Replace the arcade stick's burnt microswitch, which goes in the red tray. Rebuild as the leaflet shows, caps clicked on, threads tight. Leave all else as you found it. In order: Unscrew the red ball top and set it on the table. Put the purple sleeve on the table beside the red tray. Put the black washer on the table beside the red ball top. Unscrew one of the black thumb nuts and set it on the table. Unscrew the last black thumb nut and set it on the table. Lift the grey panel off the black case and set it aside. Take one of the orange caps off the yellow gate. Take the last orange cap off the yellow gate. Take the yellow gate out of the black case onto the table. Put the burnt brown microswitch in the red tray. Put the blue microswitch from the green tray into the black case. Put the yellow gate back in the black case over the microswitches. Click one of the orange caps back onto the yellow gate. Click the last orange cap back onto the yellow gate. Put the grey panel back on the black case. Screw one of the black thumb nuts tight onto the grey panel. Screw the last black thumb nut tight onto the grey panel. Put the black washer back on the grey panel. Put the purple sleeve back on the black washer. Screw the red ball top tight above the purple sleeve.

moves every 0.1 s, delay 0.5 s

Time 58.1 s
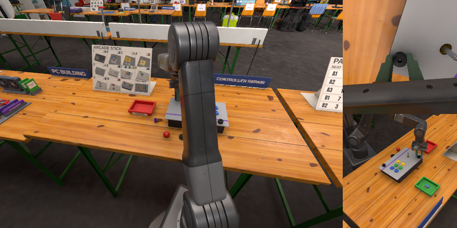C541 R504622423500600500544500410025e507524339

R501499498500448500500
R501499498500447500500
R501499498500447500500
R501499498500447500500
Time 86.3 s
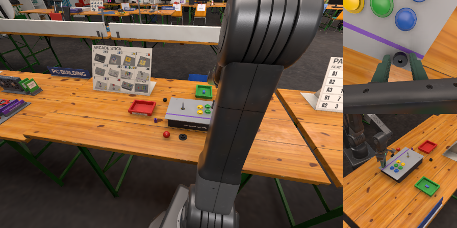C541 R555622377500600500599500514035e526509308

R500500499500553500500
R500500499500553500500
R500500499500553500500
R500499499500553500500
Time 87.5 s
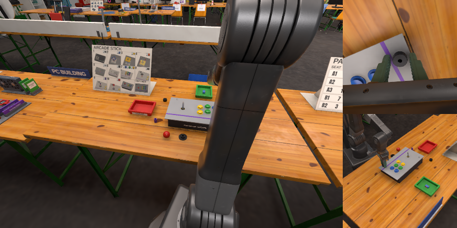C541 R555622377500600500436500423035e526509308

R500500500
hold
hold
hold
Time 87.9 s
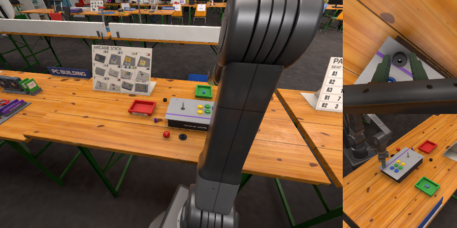C541 R555622376500600500416500445035e526509308

R500500499500478500500
R500500499500455500500
R500500499500448500500
R500500499500448500500
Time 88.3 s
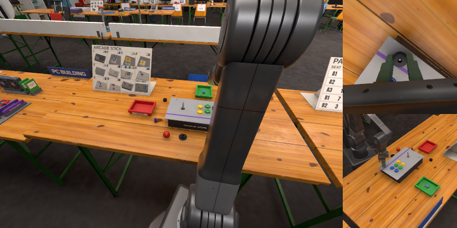C541 R555622377500600500416500445023e526509308

R500500499500447500500
R500500499500447500500
R500500499500448500500
R500500499500448500500
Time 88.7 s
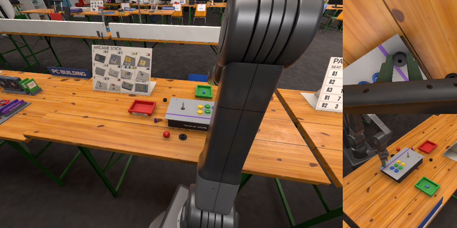C541 R555622377500600500455500411023e526509308

R500500500500447500500
R500500500500447500500
R500500500500447500500
R500500499500447500500
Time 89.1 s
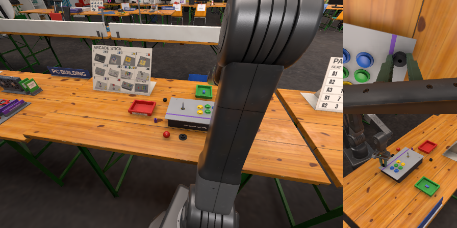C541 R555622377500600500533500406023e526509308

R500500499500447500500
R500500499500448500500
R500500499500448500500
R500500500500447500500
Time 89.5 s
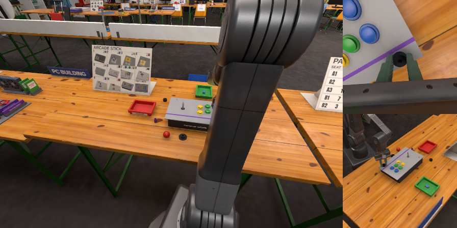C541 R555622377500600500591500458023e526509308

R500500500500447500500
R500500500500447500500
R500500499500447500500
R500500499500448500500
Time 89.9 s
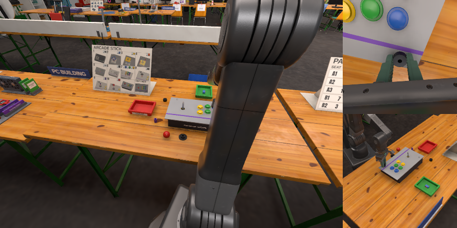C541 R555622377500600500593500536023e526509308

R500500499500448500500
R499500499500447500500
R499500499500447500500
R500500499500447500500
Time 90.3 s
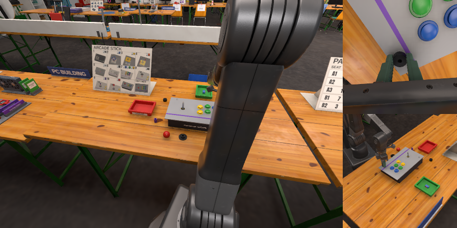C541 R555622377500600500539500592023e526509308

R500500499500447500500
R500500499500451500514
R500500499500468500512
R500500499500487500500
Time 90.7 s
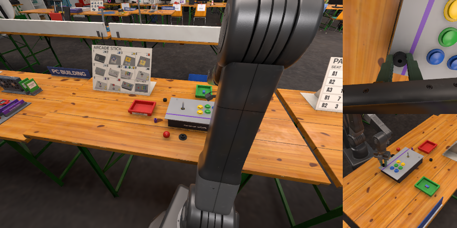C541 R555622377500600500461500592023e526509308

R500500499500496500500
hold
hold
hold
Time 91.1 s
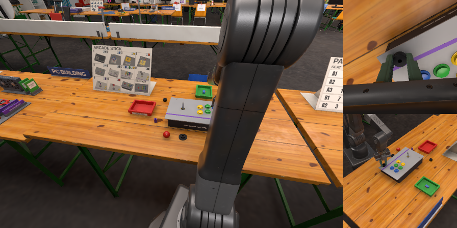C541 R555622377500600500412500548023e526509308

hold
R499499500500523500500
R499499500500545500500
R500500500500552500500
R500500499500552500500
R500500499500553500500
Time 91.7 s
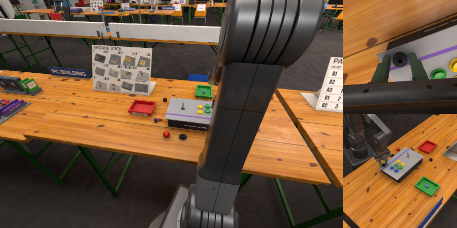C541 R555622376500600500411500545035e526509308

R500499499500553500500
R500499499500553500500
R500500499500552500500
R500500500500552500500
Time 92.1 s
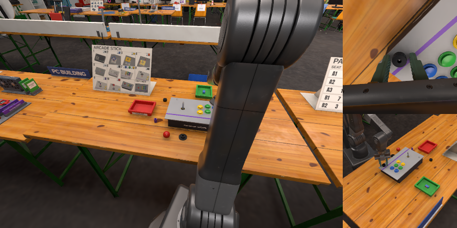C541 R555622377500600500454500589035e526509308

R500500500500553500500
R500499499500553500500
R500499499500552500500
R500499499500552500500
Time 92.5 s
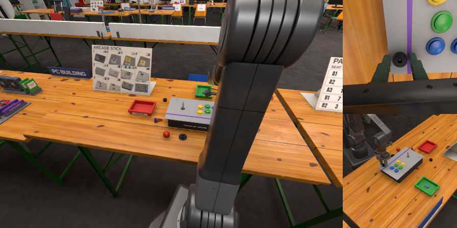C541 R555622377500600500532500595035e526509308

R500500499500553500500
R500500499500553500500
R500500500500553500500
R500500500500552500500
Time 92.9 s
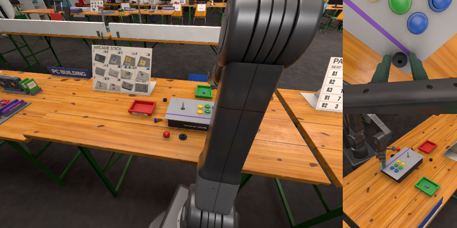C541 R555622377500600500590500543035e526509308

R500499499500552500500
R500499499500553500500
R500500499500553500500
R500500499501553500500
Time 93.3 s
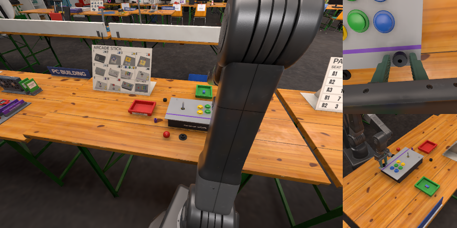C541 R555622377500600500594500465035e526509308

R500499499501552500500
R499499500500552500500
R499500500500553500500
R500500499500553500500
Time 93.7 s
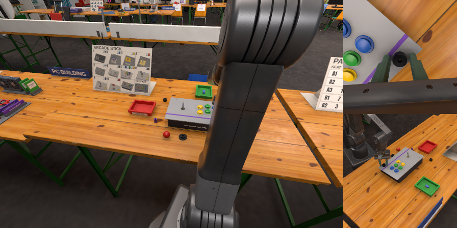C541 R555622377500600500540500408035e526509308

R500499499500549500480
R500499500500532500500
R500500500501513500500
R500500499501504500500
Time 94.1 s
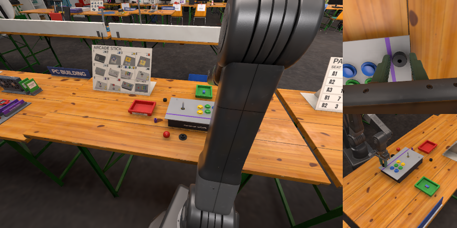C541 R555622377500600500462500407035e526509308

R500499499500501500500
R500499499
hold
hold
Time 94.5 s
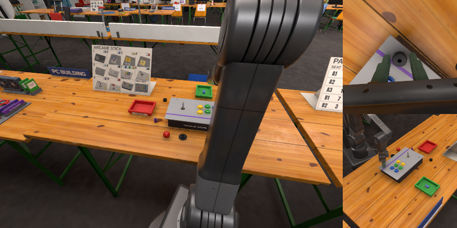C541 R555622377500600500417500444035e526509308

hold
R500499499500478500500
R500499499500455500500
R500499499500448500500
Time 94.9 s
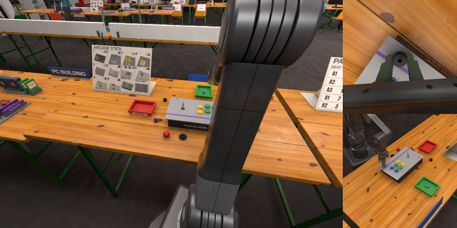C541 R555622377500600500416500445025e526509308

R500499499500448500500
R500499499500447500500
R500499499500447500500
R500499499500447500500
R500499500500447500500
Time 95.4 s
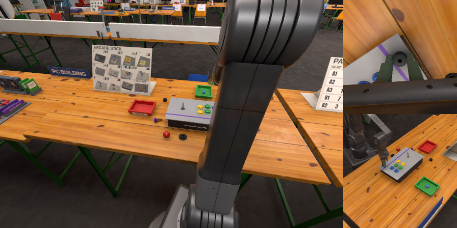C541 R555622377500600500455500411025e526509308

R500499500500447500500
R500499500500448500500
R500499500500448500500
R500499500500447500500
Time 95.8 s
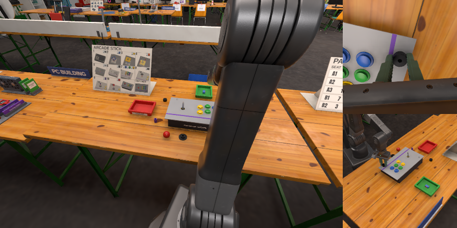C541 R555622376500600500533500406025e526509308

R500499500500447500500
R500499500500447500500
R500499500500447500500
R499499500500447500500
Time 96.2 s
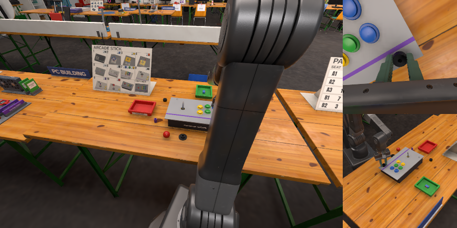C541 R555622376500600500591500458025e526509308

R499499500500448500500
R499499500501448500500
R499499500501447500500
R499499500500447500500
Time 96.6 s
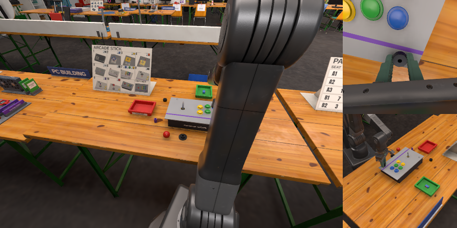C541 R555622376500600500593500536025e526509308

R499499500500447500500
R499499500500447500500
R499499499500447500500
R499499499500448500500
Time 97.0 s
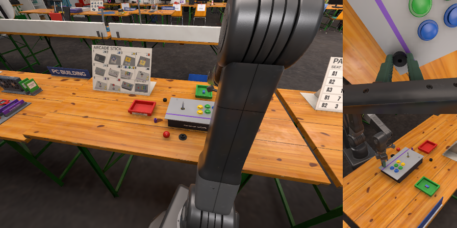C541 R555622376500600500539500592025e526509308

R499499499500448500500
R499499499500451500514
R499499499500467500510
R499499499500486500500
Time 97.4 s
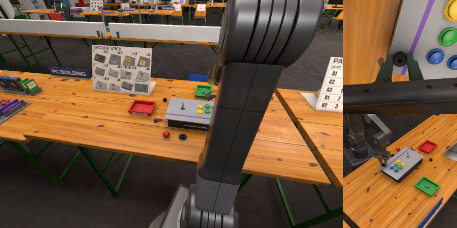C541 R555622377500600500461500592025e526509308

hold
hold
hold
hold
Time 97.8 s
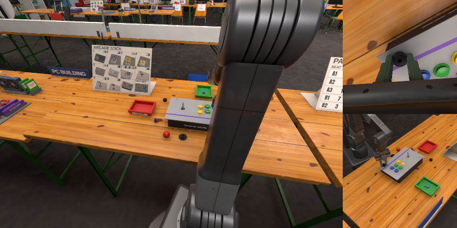C541 R555622377500600500412500548025e526509308

hold
R500500499500521500500
R500500499500542500500
R500500499500549500500
R500499499500549500500
R500499500500550500500
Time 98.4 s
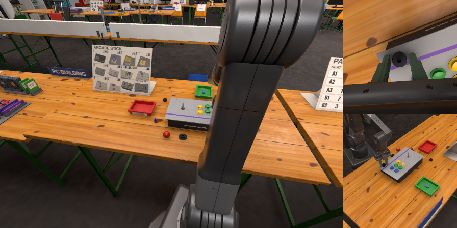C541 R555622377500600500411500545035e526509308

R500500500500550500500
R500500499500550500500
R500499499500550500500
R500499499500550500500
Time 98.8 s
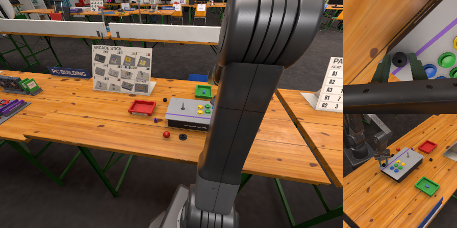C541 R555622377500600500451500587035e526509308

R500500499500549500500
R500500499500549500500
R500500500500550500500
R500499500500550500500
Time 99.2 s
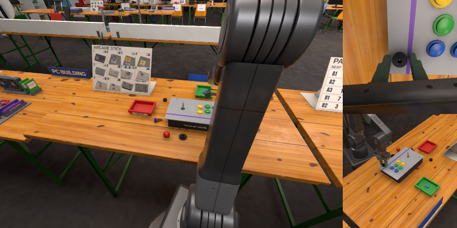C541 R555622377500600500525500597035e526509308

R500499499500550500500
R500499499500550500500
R500500499500550500500
R499500500500549500500
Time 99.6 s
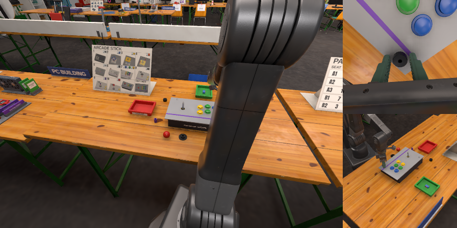C541 R555622376500600500584500554035e526509308

R499500500500549500500
R500499499500550500500
R500499499500550500500
R500500499501550500500
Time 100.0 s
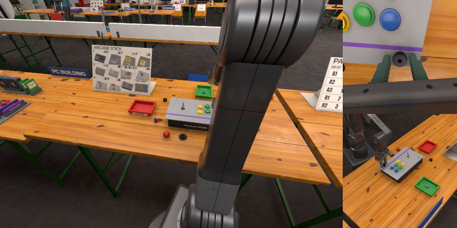C541 R555622377500600500598500481035e526509308

R500500499501550500500
R500499499500549500500
R500499500500546500480
R500500500500531500500
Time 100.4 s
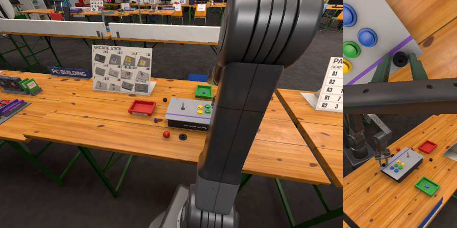C541 R555622377500600500558500419035e526509308

R500500499500513500500
hold
hold
hold
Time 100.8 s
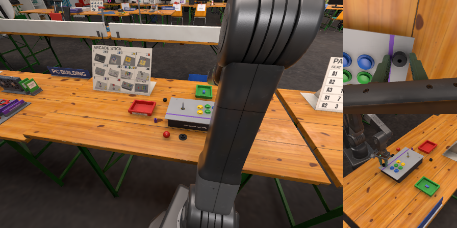C541 R555622377500600500487500401035e526509308

hold
R500499499500479500500
R500499499500458500500
R500499499500451500500
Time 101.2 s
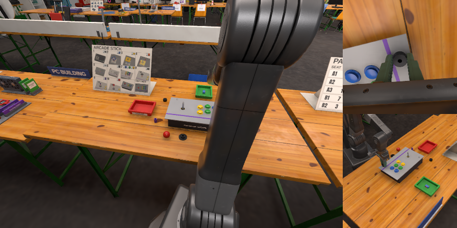C541 R555622377500600500468500405025e526509308

R500499499500450500500
R500499500500450500500
R500499500500450500500
R500499500500450500500
R500499500500450500500
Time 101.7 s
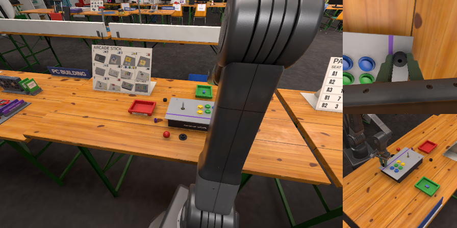C541 R555622377500600500517500401025e526509308

R500499500500450500500
R500499500500450500500
R500499500500450500500
R500499500500450500500
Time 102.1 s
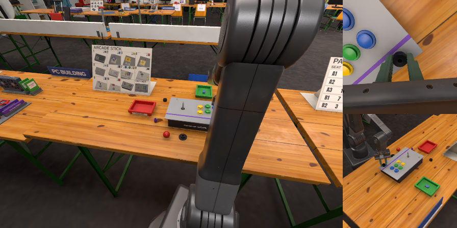C541 R555622377500600500580500441025e526509308

R500499500500450500500
R499499500500450500500
R499499500500449500500
R499499500500449500500
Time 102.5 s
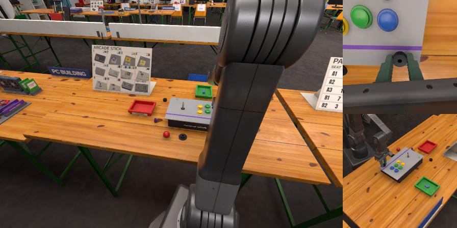C541 R555622377500600500599500512025e526509308

R499499500500450500500
R499500500500450500500
R499499500500450500500
R499499499500450500500
